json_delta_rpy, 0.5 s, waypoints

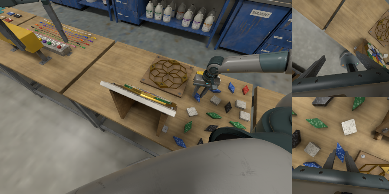R 434 -498 50, 0 0 -100, 54 84 0, 36. L 621 173 470, 0 0 -100, 0 -100 0, 128. Base. Head -20 57. Camera 121 -26 734, 51 -19 -84, -34 -94 0

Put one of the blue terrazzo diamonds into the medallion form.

{"right": {"position": {"x": 165.4, "y": 64.7, "z": 30.5}, "rotation": {"roll": 0.1, "pitch": 0.2, "yaw": 5.7}, "grip": 0.00}, "left": {"position": {"x": 0.8, "y": 0.3, "z": -0.4}, "rotation": {"roll": -0.1, "pitch": 0.0, "yaw": 0.0}}, "head": {"pan": 0.1, "tilt": -0.1}}
